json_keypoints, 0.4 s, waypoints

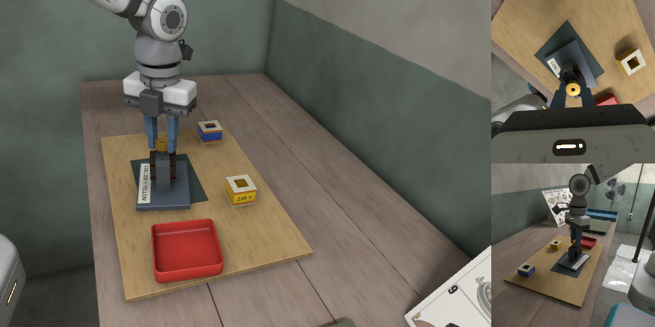R 422 255 951, 1 0 -100, 92 -39 0, 26. Camera 438 -328 1305, 20 81 -56, 98 -17 10
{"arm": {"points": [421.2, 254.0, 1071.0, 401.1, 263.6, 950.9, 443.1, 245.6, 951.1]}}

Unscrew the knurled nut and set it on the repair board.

{"arm": {"points": [421.1, 254.2, 1070.7, 413.4, 249.8, 950.6, 431.0, 259.4, 950.8]}}
